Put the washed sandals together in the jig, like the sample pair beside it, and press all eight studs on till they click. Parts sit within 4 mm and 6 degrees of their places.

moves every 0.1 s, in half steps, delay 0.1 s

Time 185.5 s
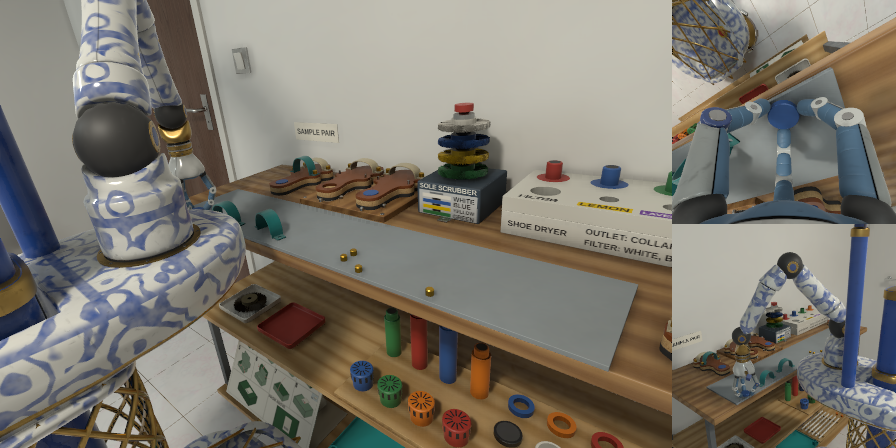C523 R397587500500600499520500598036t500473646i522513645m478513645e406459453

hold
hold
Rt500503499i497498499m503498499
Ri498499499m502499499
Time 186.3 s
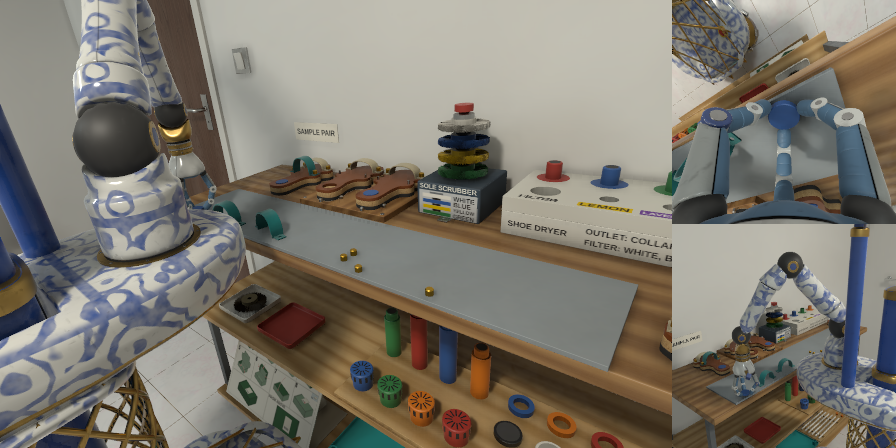C523 R398585500500600499520501598034t500475646i522513646m478513646e406457451

R558462491
R582470487
R596480484
R602490484e538488487
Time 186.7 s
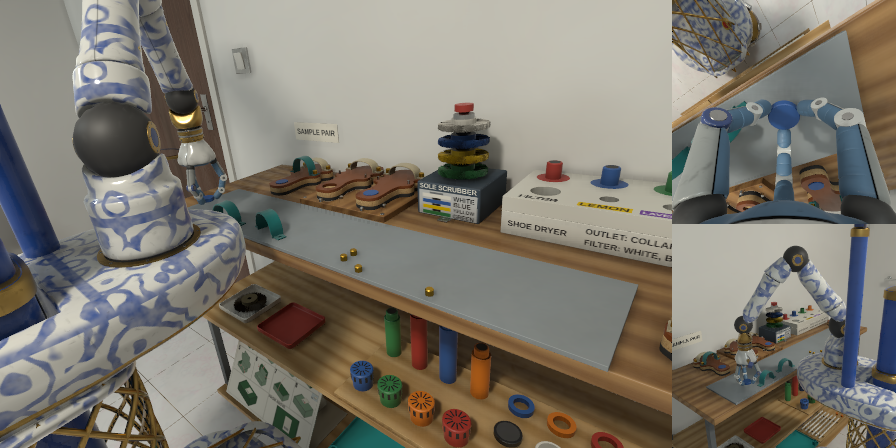C523 R412578498500600500520500598034t500475646i522513646m478513646e415453445

R602494484e537494491
R602496484
R604496483
R603496486
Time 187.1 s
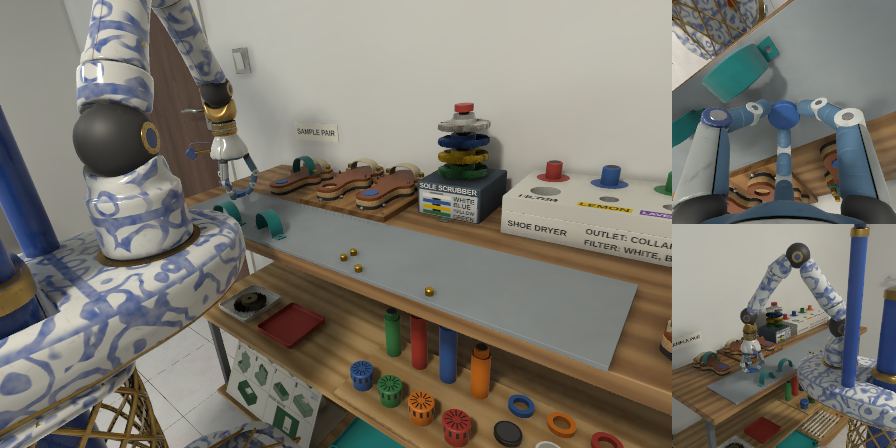C523 R432577495500600500520501598034t500475646i522513646m478513646e422452444

R604496488
R604496488
R602494490
R603494492
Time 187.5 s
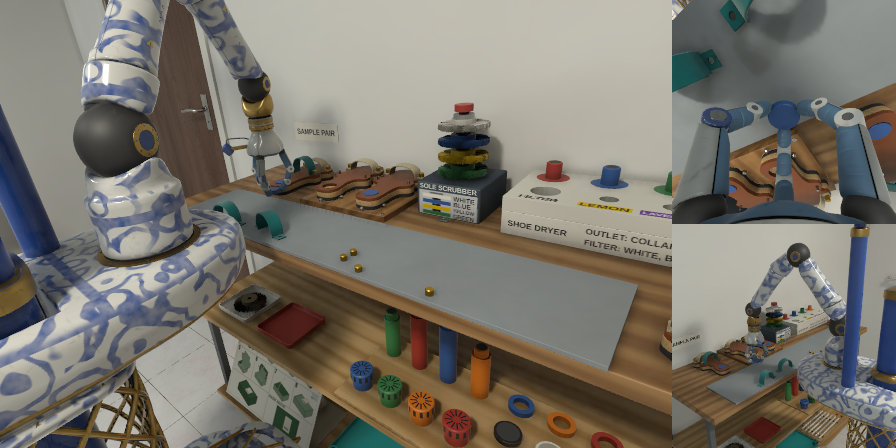C523 R458576491499600499520501598034t500475646i522513646m478513646e436453442

R604494494
R602494501
R594492514t500502500i497498499m503499499
R568492538
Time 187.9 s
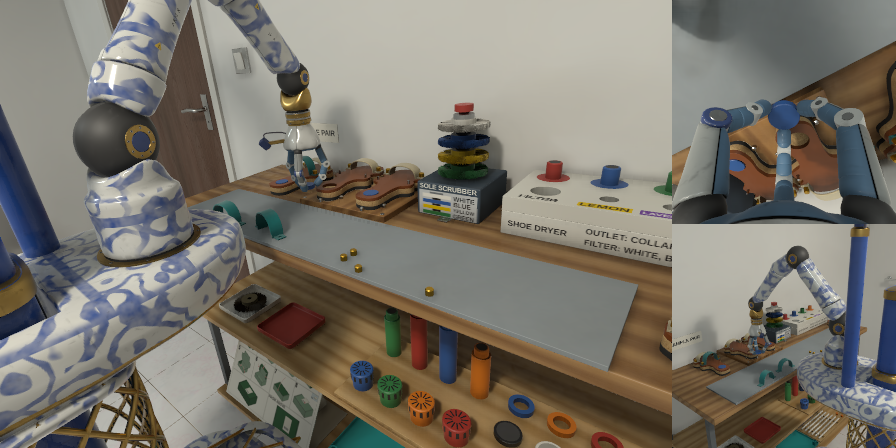C523 R480574491499600499520501598034t500475646i522513646m478513646e446458444

R538496555
R517508545
R507516525
R501510510
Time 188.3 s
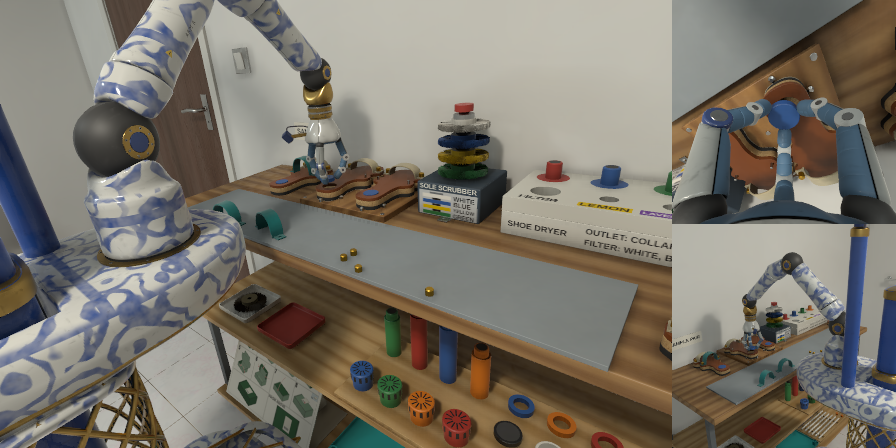C523 R488575501499600499520501598035t500475647i522513646m478513646e450464449

hold
hold
hold
R500504500
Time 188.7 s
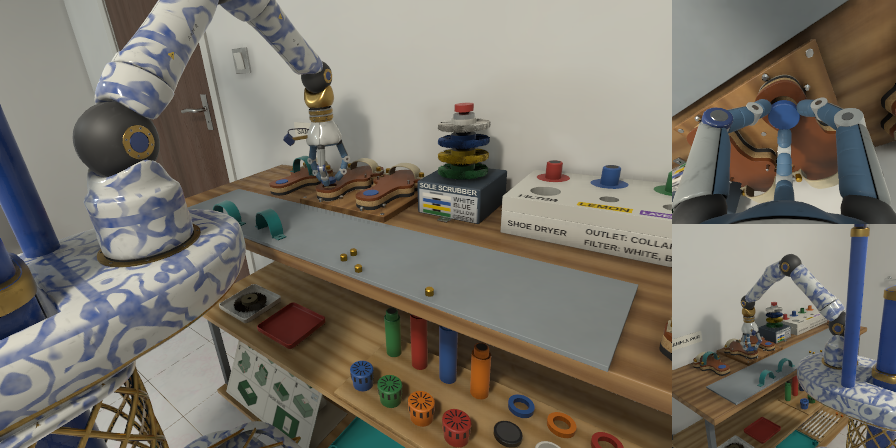C523 R488576501500600499520501598035t500475647i522513646m478513646e450464449

R502508499
R501512497
R499512498
hold
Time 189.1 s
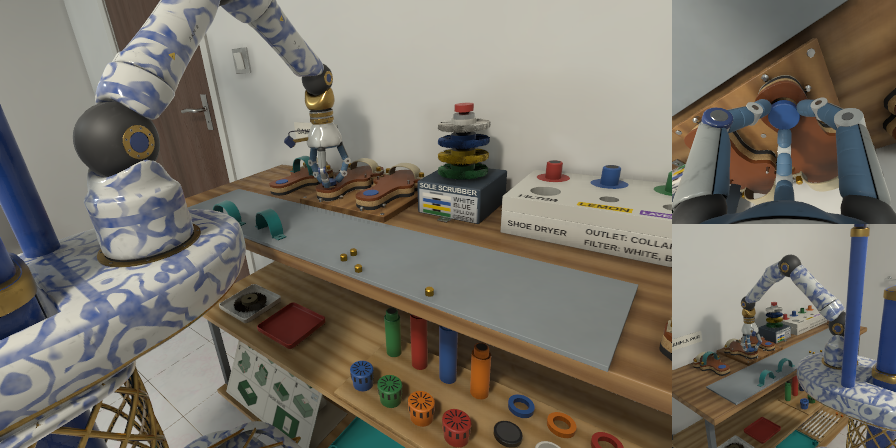C523 R488578501500600499520501598034t500475647i522513646m478513646e450465450

hold
R501504502
Rt500501500i499499500m501499500
R500504500502500499500t500499500i501500500m499500500
Ri501501500m499501500
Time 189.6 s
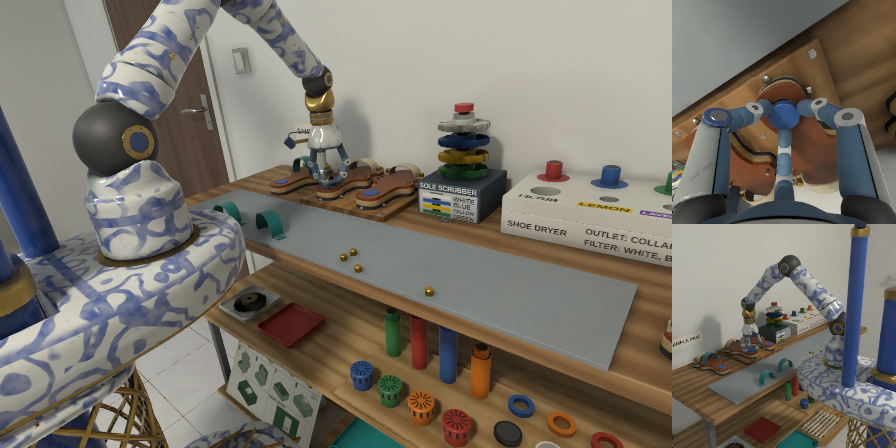C523 R488578501500600499520501598035t500475646i522513646m478514646e450465450

Rt500497500i502501500m498501500
Rt500496500i502501500m498501500
Ri502501500m498501500
Rt500496501i503502500m497502500
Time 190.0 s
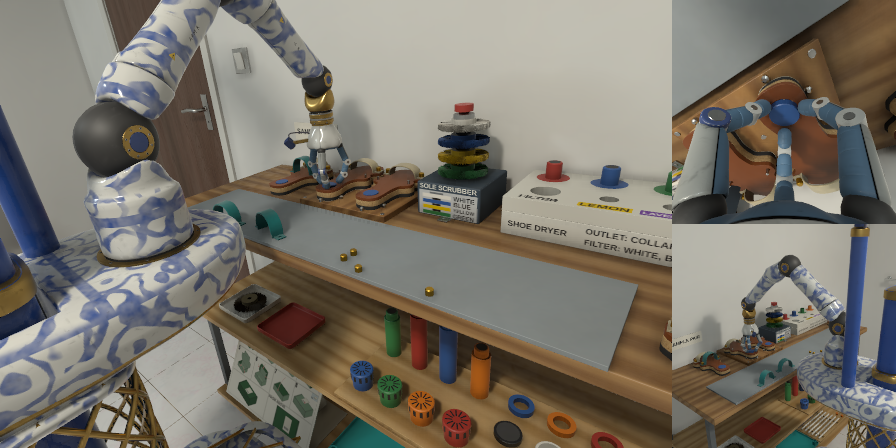C523 R488578501500600500520500598038t500474645i523514645m477514646e450465450

R500502500
R499496498t500496501
R499488498
R499488498500500500500i499500500m501499500
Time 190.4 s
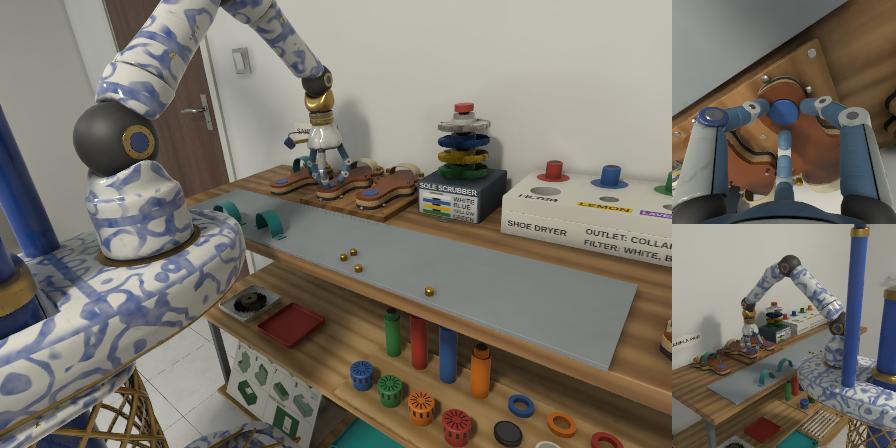C523 R488577501500600500520500598044t500470646i526515646m474516646e450464449

Ri500500501m501499501
R500500500m500499501
hold
R500498500t500497500i503501500m496502500
R497488497500502500500t500494500i506503500m494504500
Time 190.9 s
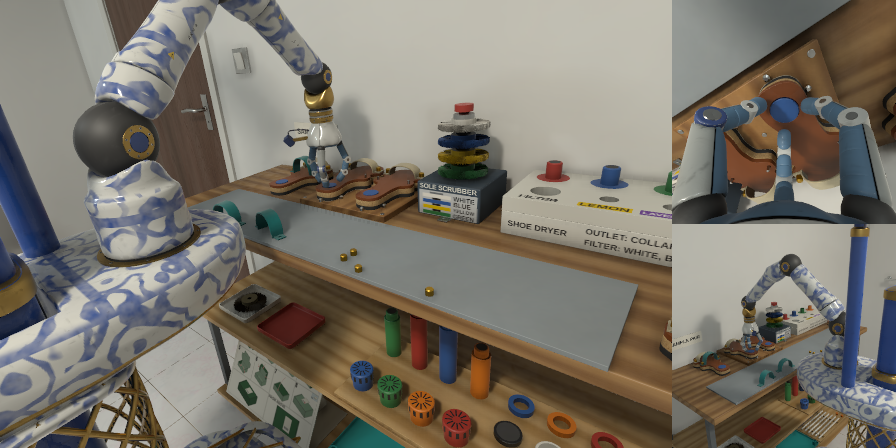C523 R488576501500600500520500598044t500469646i526516646m474515646e450464449

R492476488498506501500i506503500m494503500
R476474468494514502500
R461480448492524503500
R449486433491532503500t500499500
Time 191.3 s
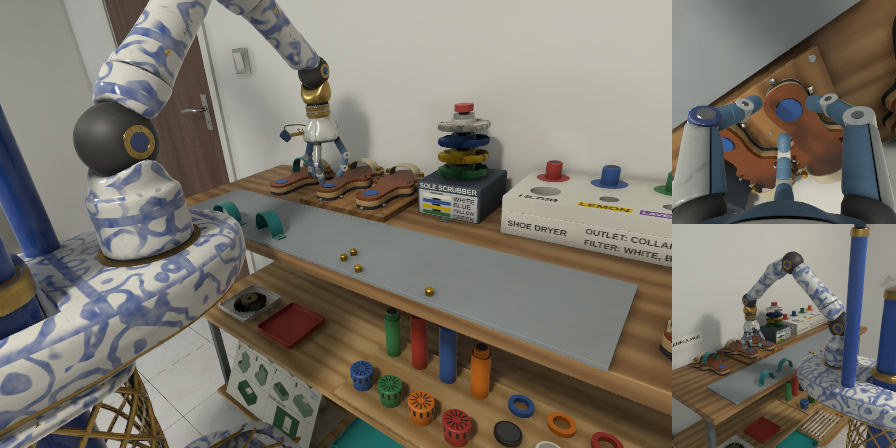C523 R484572496499600497528503596057t500463646i532519646m468518647e445458445

R442490423487538505500
R438492418486540507500
R437494416488540508500
R440496417488538508500
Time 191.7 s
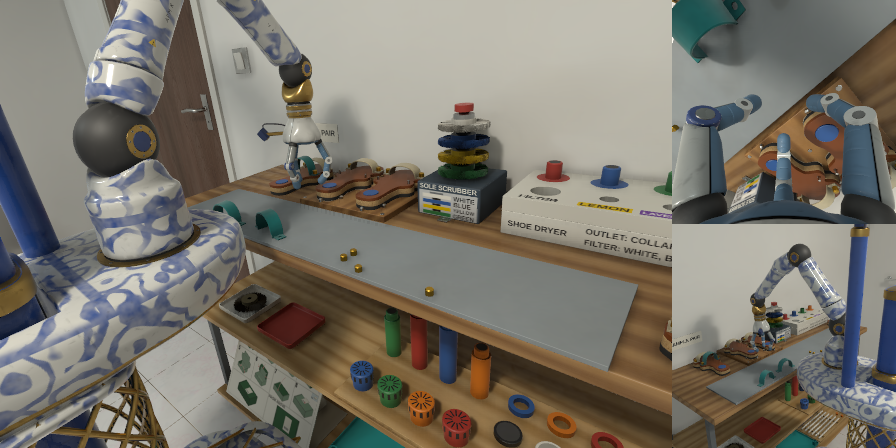C523 R471570479494599490554512584058t500463646i532519646m468518647e438451437

R441498421489538510500
R448504429489534510500
R456508439491530510500
R469512458494520506500
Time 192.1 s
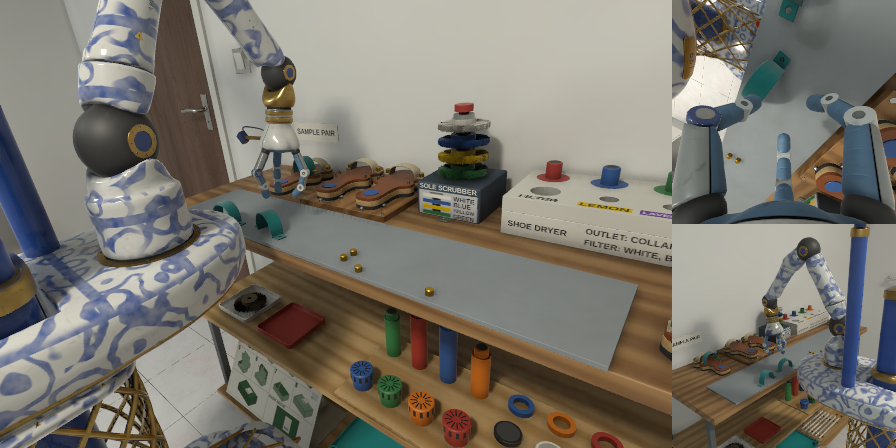C523 R459570462484598486573521565058t500463646i532519646m468518647e434446430

R483514474497512503500
R492510488
hold
hold
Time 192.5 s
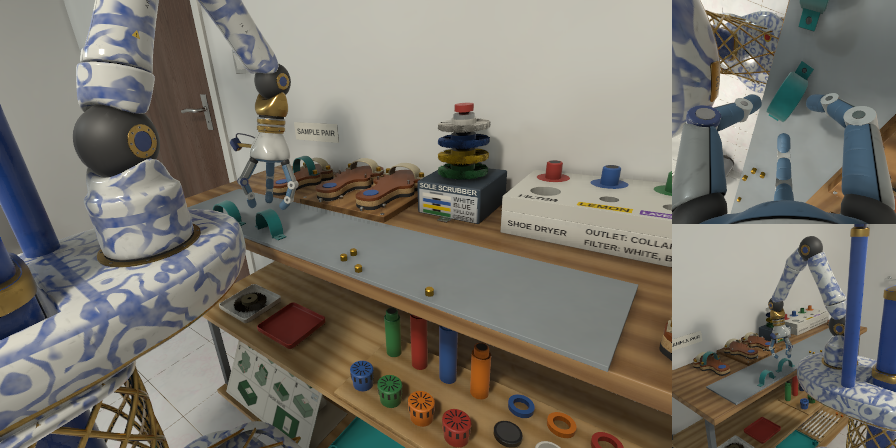C523 R455572457481597485578524558058t500463646i532519646m468518647e435446430

hold
R500512500
R500524500
R502526499
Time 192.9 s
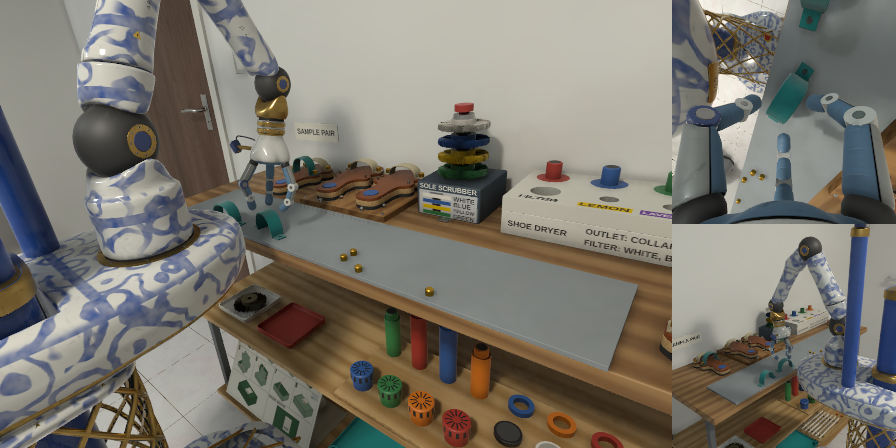C523 R455575457481597485577524558058t500463646i532519646m468518647e436447432

R502522499
R499512498
hold
R500500500
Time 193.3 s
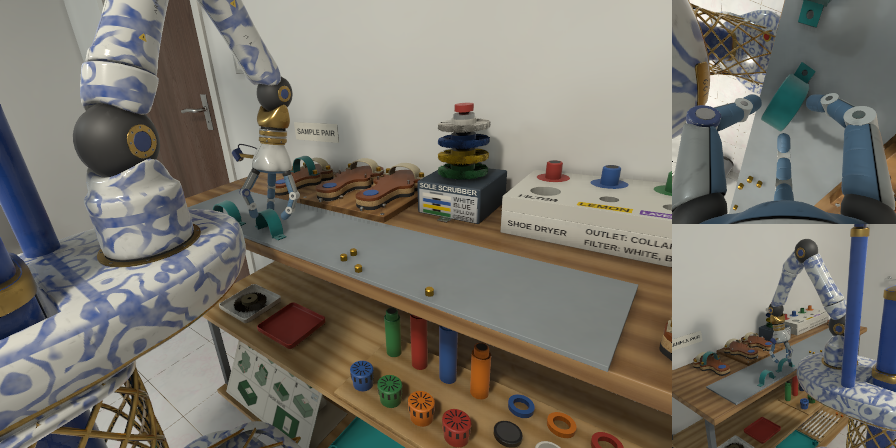C523 R455578457481597485578524558058t500463646i532519646m468518647e437449434

hold
Rt500502500i498499500m502499500
Rt500508500i493496500m507496500
Rt500512500i490494500m510494500
Rt500503500i498499500m502499500
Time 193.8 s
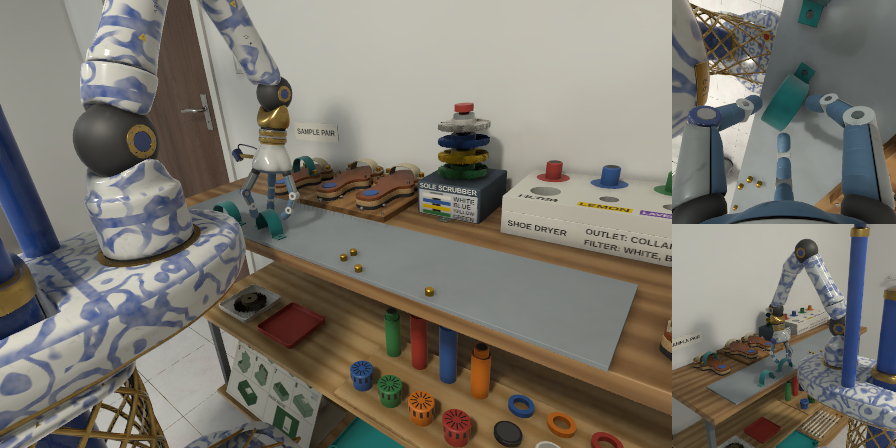C523 R455578457481597485578524558049t500468646i528517647m471516647e437449434

Rt500504499i494496498m506497498
Rt500505498i493496497m507496497
Rm508496498
Rt500505499i496497499m505496499
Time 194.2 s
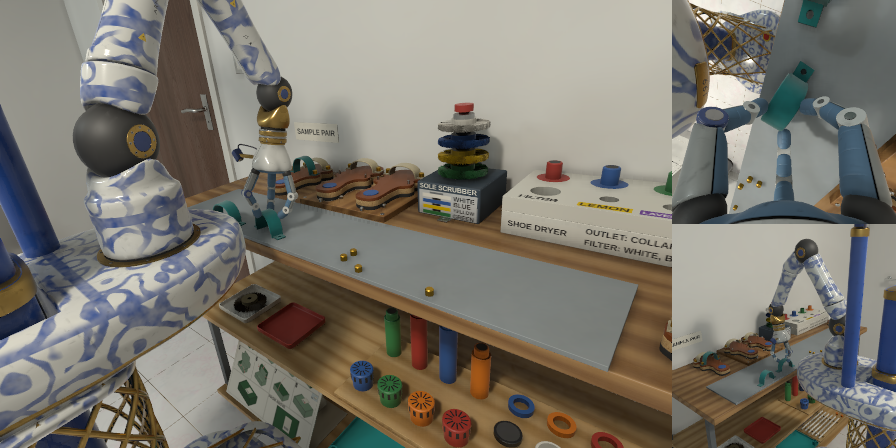C523 R455578457481597485578524558037t500472646i522513645m477514645e437449434

hold
Ri496497499m504496498
hold
R500498500
R505486502
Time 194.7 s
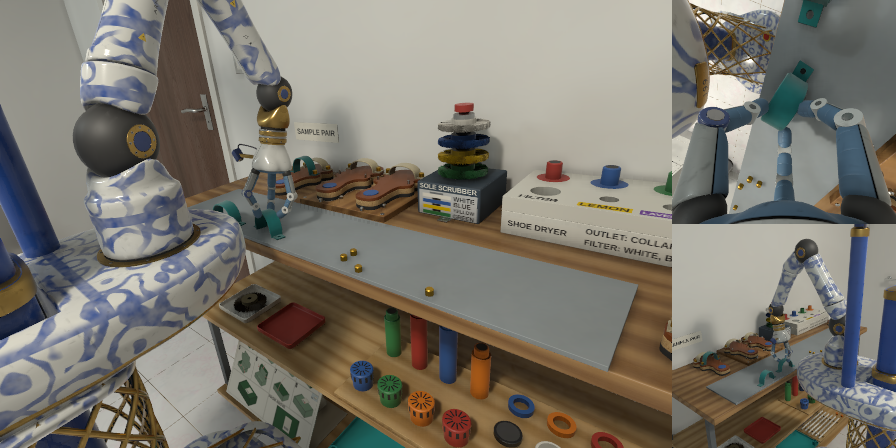C523 R455578457481597485578524558035t500472646i520513645m479513645e437449434

R513476506
R531472517500498500500
R554474528500496500500
R572478539502494499500
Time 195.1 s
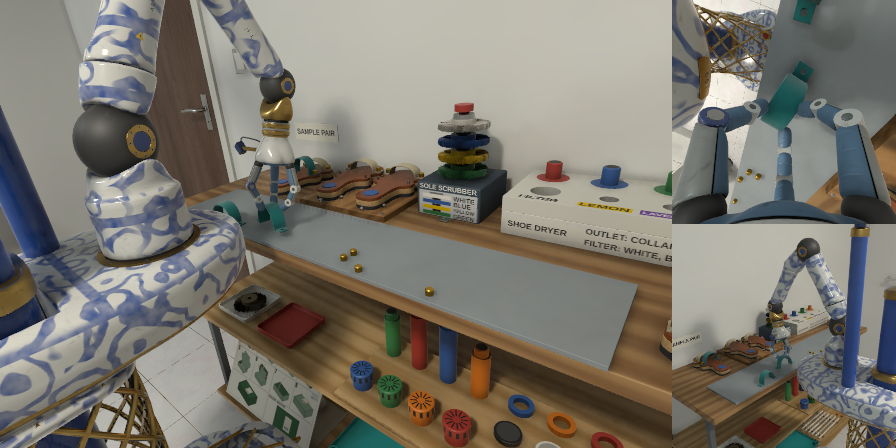C523 R460573460481597485577524559035t500472646i520513645m479513645e438448433

R583480545501494497500e525524530
R588482546501494497500
R588486546501494497500
R590486545504494499500
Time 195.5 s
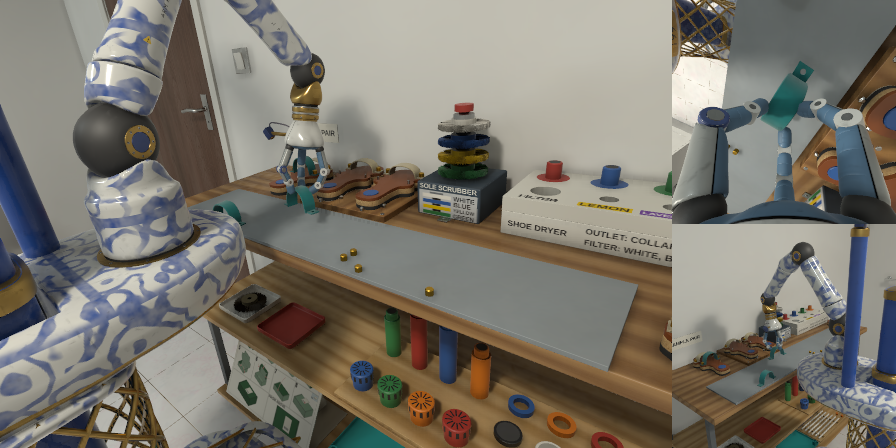C523 R479568470483597485574523563035t500472646i520513645m479513645e445455440

R590486545504494499500
R588486546501494497500
R588486548501494497500
R588486548503494497500
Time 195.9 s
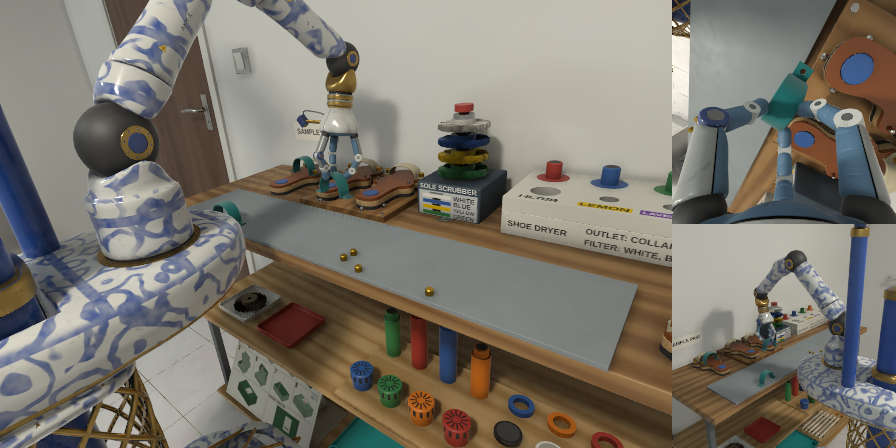C523 R499565480484598485571522567035t500472646i520513645m479513645e455465446

R588486546503494497500
R585486545503494497500
R585488545503494497500
R578494541503494497500
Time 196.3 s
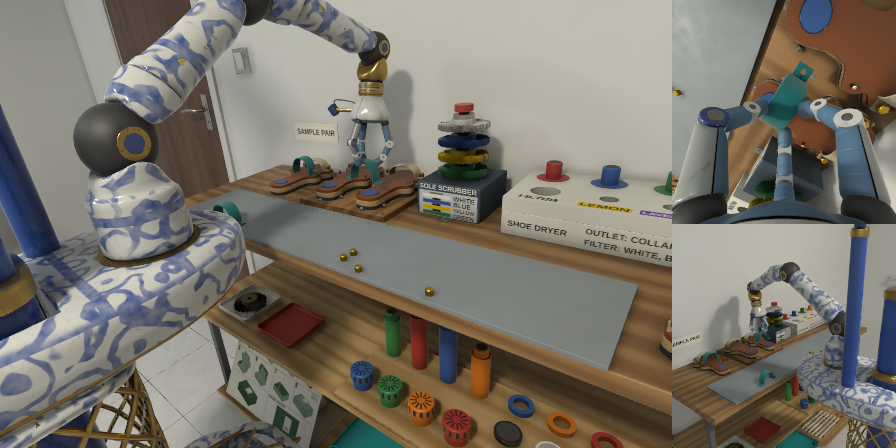C523 R518562490485598486568520570035t500472646i520513645m479513645e467481451

R567502534
R546508524502498499500
R527512516502498499500
R511508507
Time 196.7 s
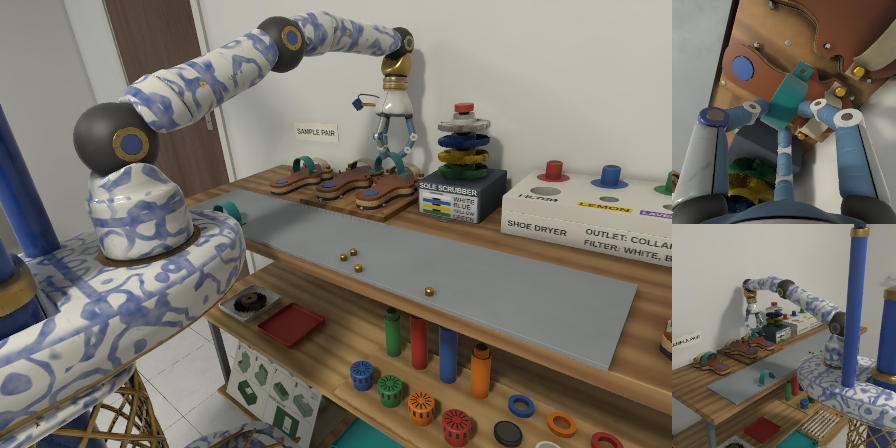C523 R530563497486598487566519572035t500472646i520513645m479513645e477501453

hold
hold
R501506502501500497500
R501512502503498497500
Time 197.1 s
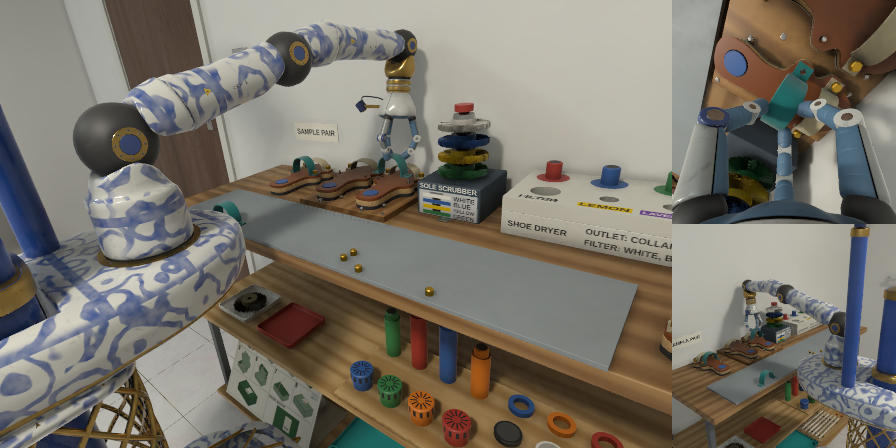C523 R531563497487598487566518573035t500472646i520513645m479513645e477501453

R500512500
R499514498
R500516500
R500514500
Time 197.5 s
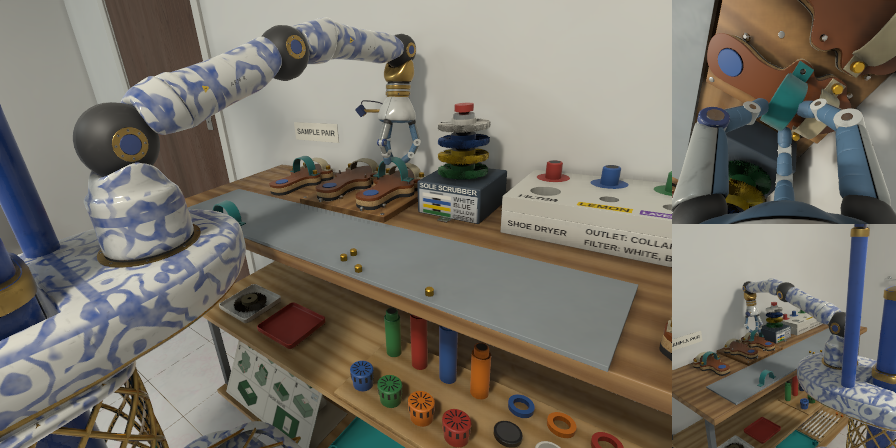C523 R531567498488599488566517573035t500472646i520513645m479513645e476499453

R500508500
R500502500
hold
hold
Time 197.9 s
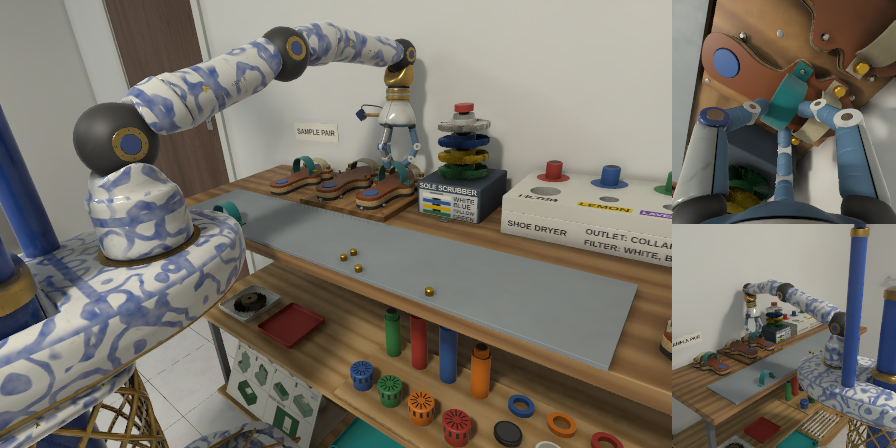C523 R531568498488599488566517573035t500472646i520513645m479513645e476499453

Rm503497499
Rt500502499i501499500m500499500
Rt500495500i507503501m493503501
Rt500491500i511505501m489505501
Rt500491500i511505501m489505501
Rt500495500
Rm497501500
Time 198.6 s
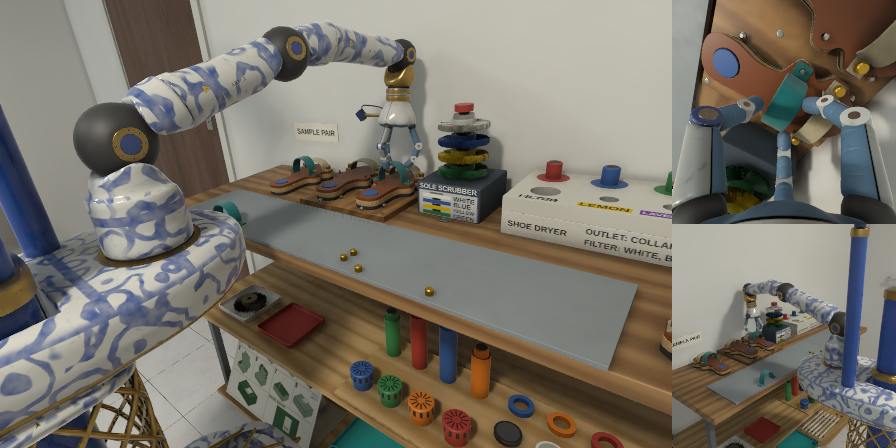C523 R531569498488599488566517573056t500463646i530518646m469518646e476499453

hold
hold
hold
R497486499
R493472498500502500500
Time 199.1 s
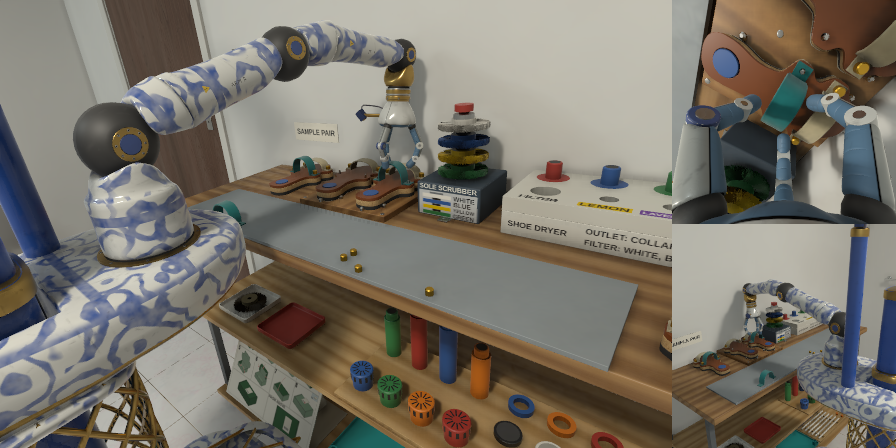C523 R531567498488599488566517573059t500463646i532519646m468518646e476498453

R472468493504510499500
R446468485506516498500
R422474476508522499500
R411484474510528499500
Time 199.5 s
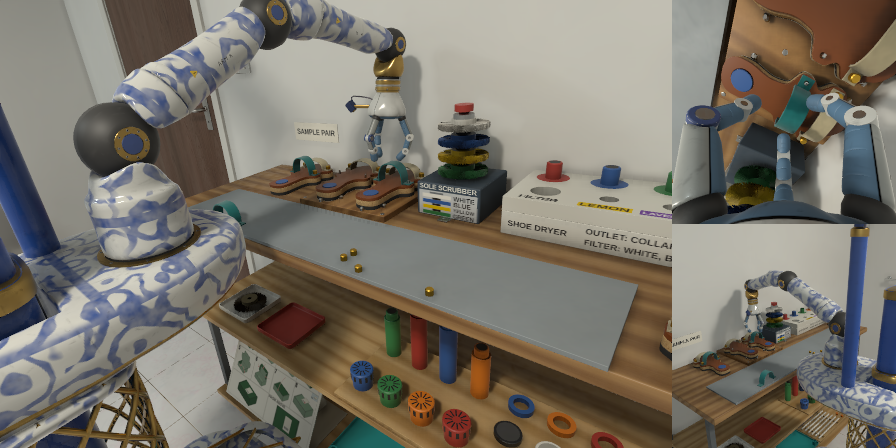C523 R520561495488599494574513566059t500463646i532519646m468518646e466477450

R403494470509530497500
R400498469508528497500e425418467
R401500471508528499500e428432468
R402500474508528497500e432440462
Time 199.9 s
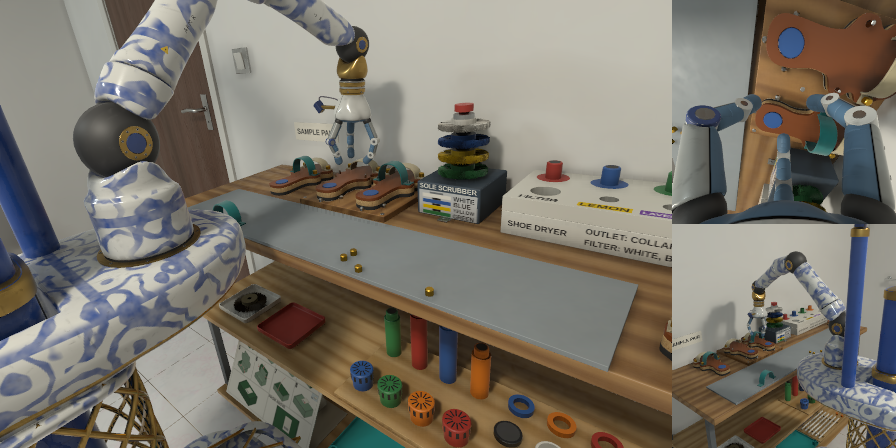C523 R499560489491600504587505548059t500463646i532519646m468518646e450458442

R402500474508526497500e435446459
R401500477506526498500e437454458
R400500479505526496500
R401500481505524496500
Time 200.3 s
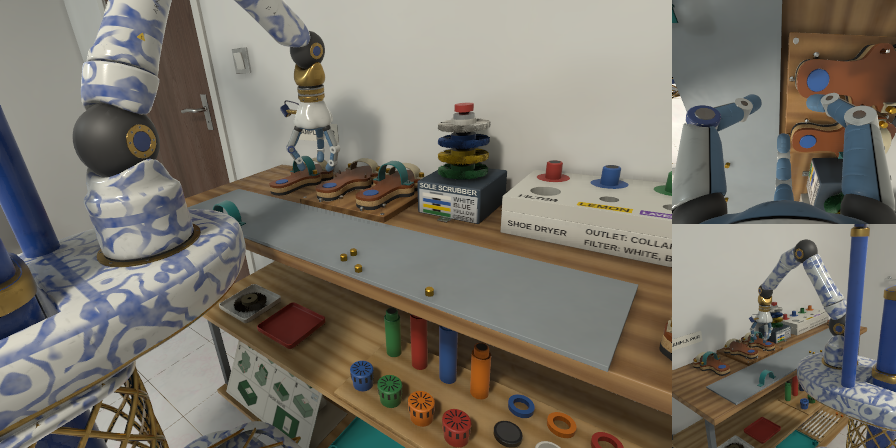C523 R477561484497599511596500529059t500463646i532519646m468518646e435447432

R399500484505522496500
R400500486505522496500
R400500486505524496500
R400500486505524496500
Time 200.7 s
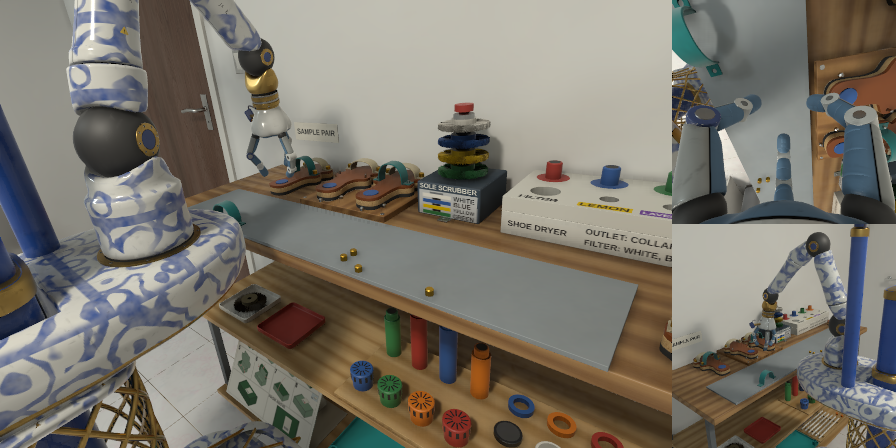C523 R455561481503599516599495512059t500463646i532519646m468518646e424441421

R401500488505522496500
R401502489505522496500
R405512488503522497500
R414522489503520497500
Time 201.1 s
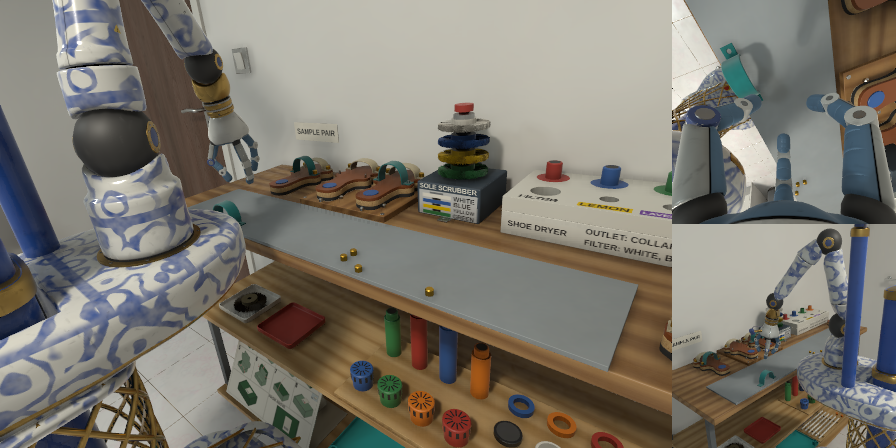C523 R437561478510598518600491497059t500463646i532519646m468518646e419439415

R432534492503516497500
R449542492502512499500
R469540496500508500500
R489532499
